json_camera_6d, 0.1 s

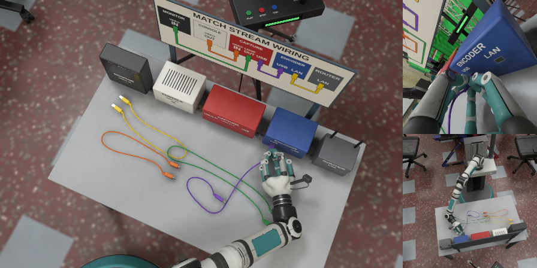R 235 62 1397, -10 -91 41, -26 42 87, 6, tips 0 -10 143, 5 -1 141, 5 8 142, -4 13 144, -10 -7 143. Base. Camera 1403, 0 -30 -95
{"arm": {"position": [0.235, 0.062, 1.397], "rotation": [0.961, 0.014, 0.275, -0.255, 0.420, 0.871], "gripper": 0.006, "thumb": [0.000, -0.010, 0.143], "index": [0.005, -0.001, 0.141], "middle": [0.005, 0.008, 0.142], "ring": [-0.004, 0.013, 0.144], "little": [-0.010, -0.007, 0.143]}, "base": [0.000, 0.000, 0.000]}

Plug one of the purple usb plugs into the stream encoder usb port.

{"arm": {"position": [0.235, 0.057, 1.395], "rotation": [0.962, 0.012, 0.272, -0.253, 0.415, 0.874], "gripper": 0.014, "thumb": [0.000, 0.009, 0.129], "index": [-0.018, 0.006, 0.120], "middle": [-0.011, -0.015, 0.119], "ring": [0.011, -0.015, 0.118], "little": [0.019, 0.007, 0.118]}, "base": [0.000, 0.000, 0.000]}
